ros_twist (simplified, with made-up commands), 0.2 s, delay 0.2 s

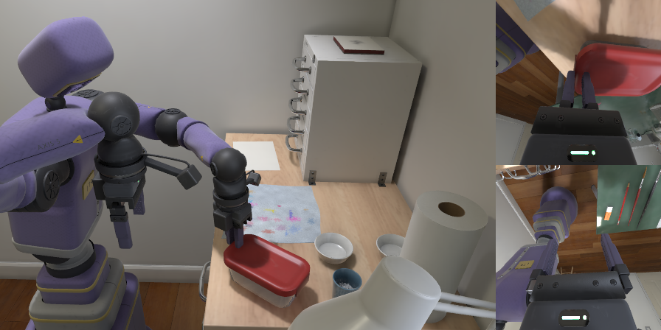R 275 -265 238, 0 0 -100, 0 -100 0, 68. L 429 -120 76, 7 -5 -100, 81 -58 9, 11. Camera 445 -721 624, 1 85 -52, 100 0 3

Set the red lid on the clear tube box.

right_twist: {linear: {x: 0.000, y: 0.000, z: 0.000}, angular: {x: 0.00, y: 0.00, z: 0.00}}
right_gripper: {position: 0.068}
left_twist: {linear: {x: -0.001, y: -0.001, z: 0.004}, angular: {x: 0.00, y: 0.00, z: 0.00}}
left_gripper: {position: 0.024}
